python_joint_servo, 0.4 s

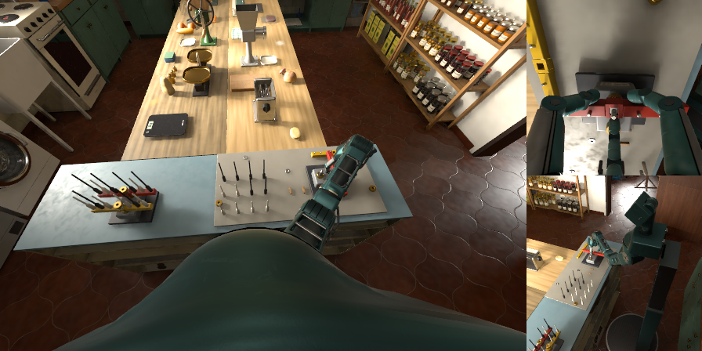R joints 42 38 69 9 -67 167, 517 -366 94, 2 -1 -100, -87 49 -2, 50, tips 0 -33 152, 27 16 152, -30 17 153. Torso joints 755. Base. Camera 99 -7 775, 53 -5 -85, -10 -100 0
arm.servo_j([0.726, 0.657, 1.210, 0.155, -1.169, 2.920])
arm.gripper.move(0.050)
arm.move_thumb(0.000, -0.033, 0.152)
arm.move_index(0.027, 0.016, 0.152)
arm.move_middle(-0.030, 0.017, 0.153)
torso.move(0.755)
base.move(0.000, 0.000, 0.000)

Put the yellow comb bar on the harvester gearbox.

arm.servo_j([0.728, 0.657, 1.228, 0.154, -1.187, 2.921])
arm.gripper.move(0.056)
arm.move_thumb(0.000, -0.036, 0.152)
arm.move_index(0.030, 0.018, 0.152)
arm.move_middle(-0.032, 0.018, 0.152)
